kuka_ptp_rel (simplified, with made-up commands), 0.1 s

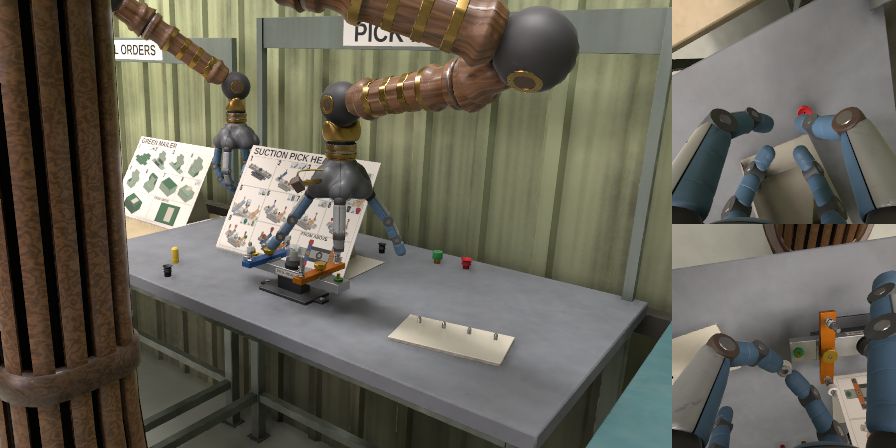R joints 66 77 -124 140 54 -80 44, 387 -227 142, 0 0 -100, 79 61 0, 12, tips 0 -15 163, 131 0 170, 0 16 163, -121 0 175. L joints 51 94 -125 91 93 -55 -121, 686 396 138, 0 0 -100, 93 36 0, 42, tips 0 31 179, 31 0 178, 0 -30 179, -30 0 179. Torso joints 532. Base. Camera -524 -940 507, 76 60 -26, 63 -78 3

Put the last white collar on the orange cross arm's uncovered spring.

R: PTP_REL {A1 -2.10, A2 -1.71, A3 0.06, A4 0.25, A5 -0.83, A6 -1.45, A7 2.23}
R: GRIP(0.0)
